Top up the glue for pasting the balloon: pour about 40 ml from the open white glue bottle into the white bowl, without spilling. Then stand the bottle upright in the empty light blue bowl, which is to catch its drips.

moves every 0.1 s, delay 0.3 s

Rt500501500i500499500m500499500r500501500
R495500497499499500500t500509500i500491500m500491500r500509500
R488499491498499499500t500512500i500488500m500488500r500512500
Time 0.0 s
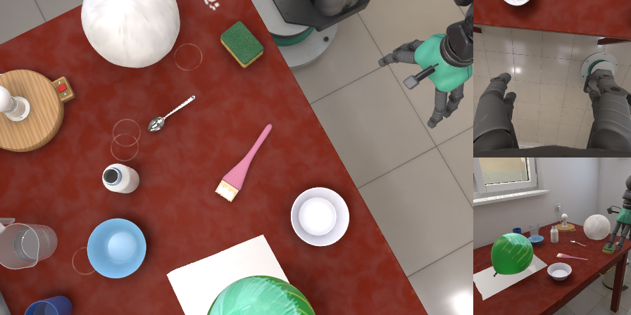C583 R588706306496599490443506582126t518426647i518574647m482574647r482426647e582645336

R479499485496498499500t500511500i500489500m500489500r500511500
R472499480493496499500t500507499i500497499m500497499r500503499
R461497475491495499500t500504500i500496500m500496500r500504500
R451495471490494500500t500498501i500493501m500493501r500507501
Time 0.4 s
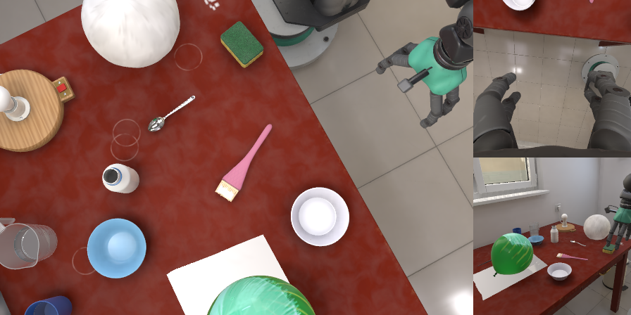C583 R585705304497599488442508581110t518437647i518563647m482563647r482437647e580644335

R446494471489494502500t500512502i500472500m500472500r500528500
R444493473488495503500t500502500i500499500m500499500r500501500
R443492476488495504500t500515499i500484499m500484499r500517499
R441491479488495505500t500495499i500513499m500513499r500487499
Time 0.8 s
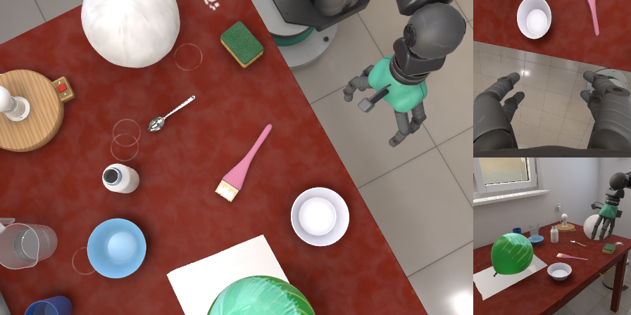C583 R566704292499597475436519574099t518440647i518555647m482555647r482445647e565644332

R440491482489495506500t500494499
R440490485489496507500
R440489488489497508500
R440488491490497509500
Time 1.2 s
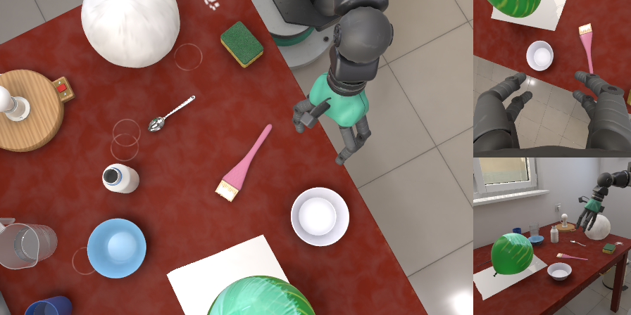C583 R544701282497592460430527566077t518451648i518544648m482544648r482456648e545644332

R440487494490497510500
R439487497491498510500
R439486500491499511500
R439485502492499512500
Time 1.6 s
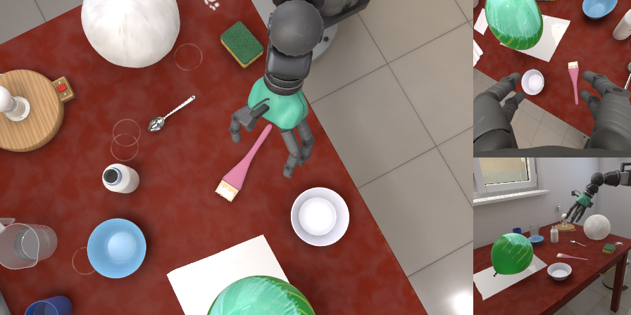C583 R514695275490583445422528556098t518443647i518557647m482557647r482443647e526644334

R440485506493499513500
R440485509493499513500
R441484511494500513500
R442484513494501514500
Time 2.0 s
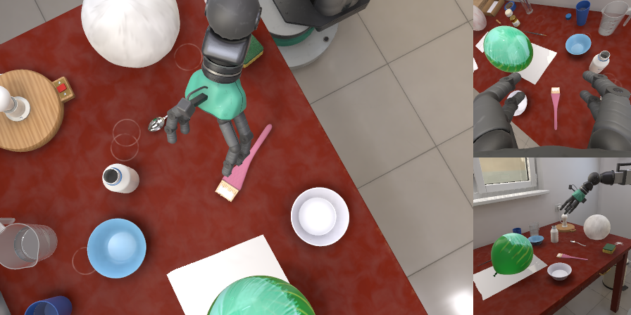C583 R487689275479572434416522551098t518443647i518557647m482557647r482443647e509644339

R448485515495501513500
R456487515497501511500
R466489512498501509500
R476491509499501507500
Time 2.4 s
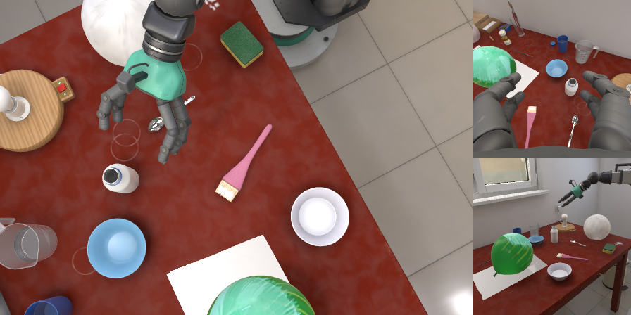C583 R461682280466560428413509549098t518443647i518557647m482557647r482443647e494645346

R486495506499501504500
R494498502
hold
hold
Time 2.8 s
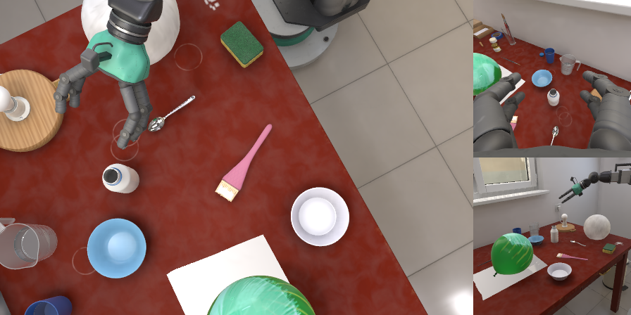C583 R447678285459554427413500549098t518443647i518557647m482557647r482443647e485645351

hold
R501501500
R500504500e501503500
R500509500e501508500
R500513500e501513500
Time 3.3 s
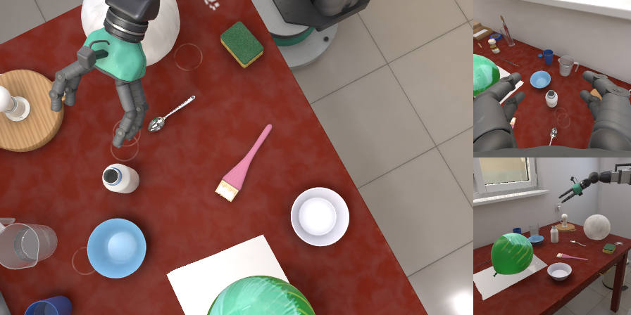C583 R446677285458553426413500550098t518443647i518557647m482557647r482443647e484645352

R500517500e501517500
R500521500e500520499
R500525500e500522499
R500528500e499522498
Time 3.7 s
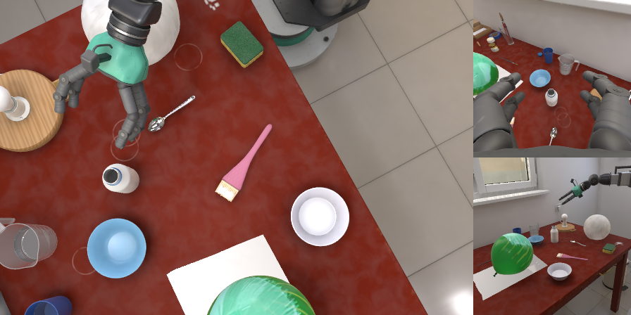C583 R446682285458553426413500550098t518443647i518557647m482557647r482443647e484648352

R500528500e499522498
R500527500e500522498
R500525500e500522499
R500524500e501522500
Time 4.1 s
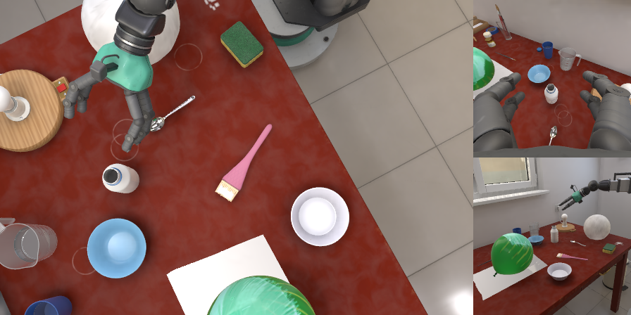C583 R446691285458554427413500550098t518443647i518557647m482557647r482443647e484658351

R500526500e500522499
R500526500e500522499
R500525500e500522499
R500525500e500522499
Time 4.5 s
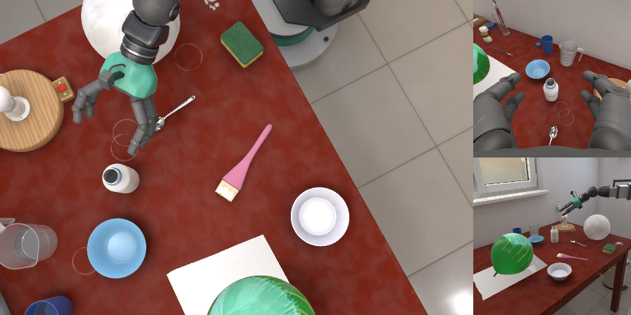C583 R446703285459555427413500550098t518443647i518557647m482557647r482443647e484668351

R500525500e500522499
R500525500e500522499
R500525500e500522499
R500525500e500522499
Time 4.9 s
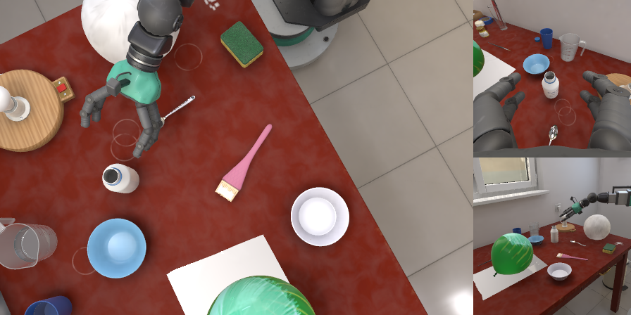C583 R446713285459555427413500550098t518443647i518557647m482557647r482443647e484678351

R500524500e500522500
R500525500e500522499
R500524500e500522499
R500526500e500522499
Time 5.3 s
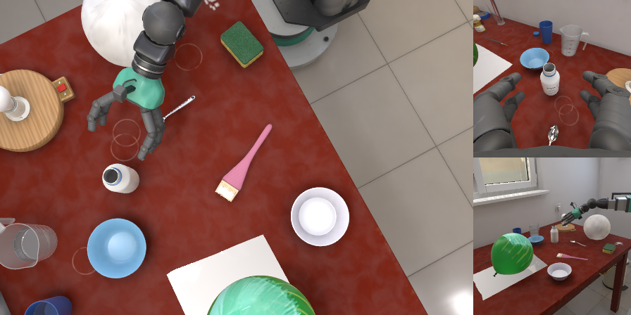C583 R446721285459555427413500550098t518443647i518557647m482557647r482443647e484688351

R500525500e500522499
R500525500e500522499
R500525500e500522500
R500525500e500522499
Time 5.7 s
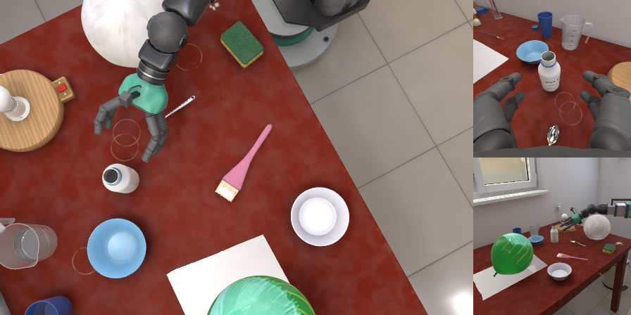C583 R446733285459555427413500550098t518443647i518557647m482557647r482443647e484698351

R500523500e501522500
R500519500e502522501
R500514500e501517501
R500509500e501510500
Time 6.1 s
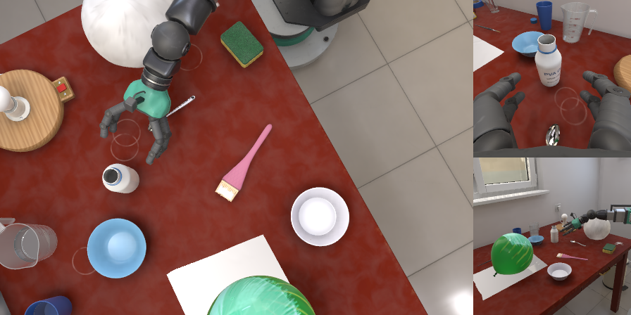C583 R446742285459555427413500550098t518443647i518557647m482557647r482443647e484708351

R500504500
hold
hold
hold
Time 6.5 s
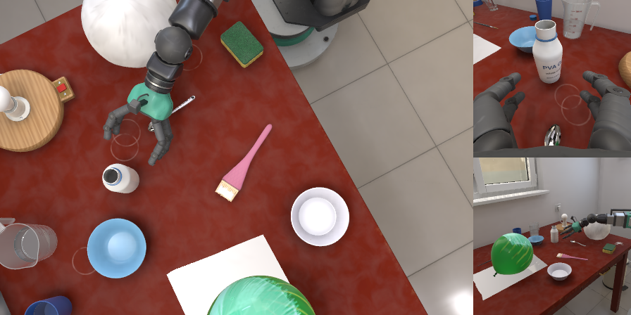C583 R446748285458553426413500550098t518443647i518557647m482557647r482443647e484715352

R497500495t500501500i500499500m500499500r500501500
R495500489t500504500i500497500m500497500r500503500
R493501482t500504500i500496500m500496500r500504500
R492500478t500509501i500489501m500489501r500511501
R490500476t500503500i500496500m500496500r500504500
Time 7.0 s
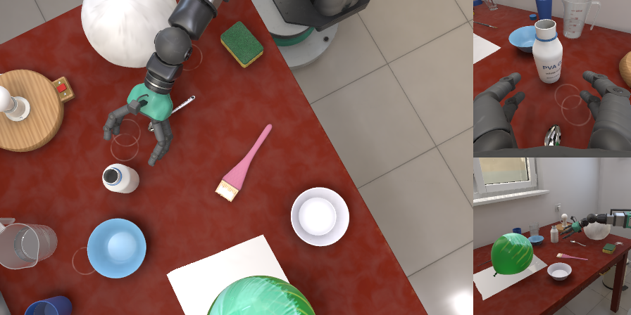C583 R446748284458553426413500550098t518443647i518557647m482557647r482443647e484715351

R490500476i500496500m500496500r500504500
R490501480t500499499
R491500484t500502500i500496500m500496500r500504500
R493500488t500504500
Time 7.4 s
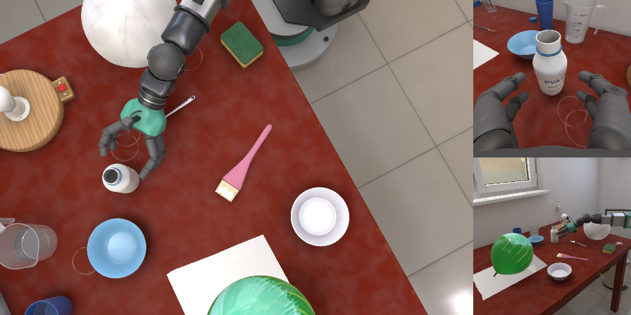C583 R443748276458553426413500550084t518450647i518550647m482550647r482450647e480715342

R495500492t500505500
R498500496t500504500i500495500m500495500r500505500
Rt500501500i500499500m500499500r500501500
R500500500t500503500i500494499m500494499r500506499
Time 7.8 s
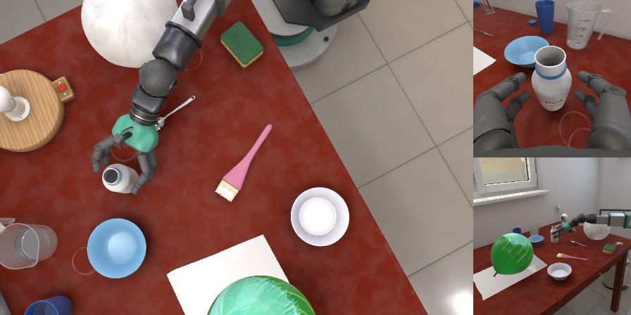C583 R439748267458553427413500550079t518452647i518546647m482546647r482454647e476715334

Rt500509499i500486498m500486498r500514498
Rt500505500i500495500m500495500r500505500
Rt500505500i500495500m500495500r500505500
Rt500505500i500501500m500501500r500499500
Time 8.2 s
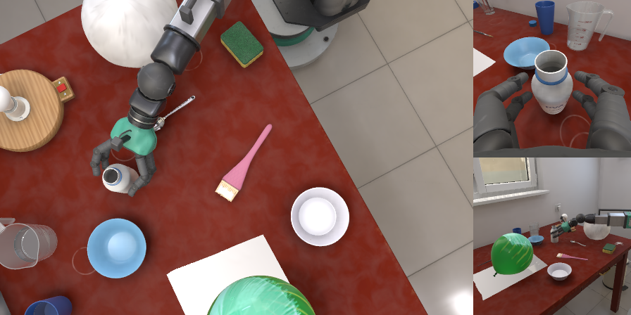C583 R438748266458553426413500550072t518455647i518543647m482543647r482457647e476715333

Rt500505500
Rt500505500
Rt500505499i500490499m500490499r500510499
Rt500511497i500479496m500480496r500520496
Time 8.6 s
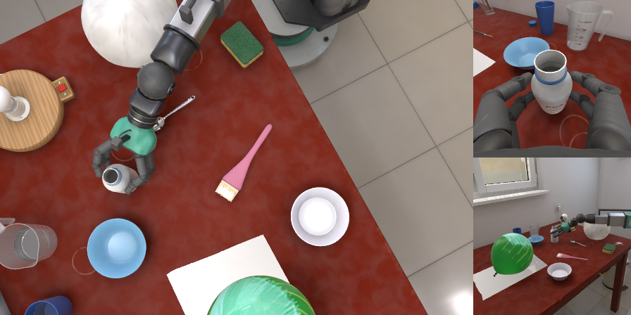C583 R438748266458553426413500550057t518463646i518536646m482537646r482463646e476715333

Rt500517496i500472493m500473493r500526494
Ri500474493m500475494
hold
hold
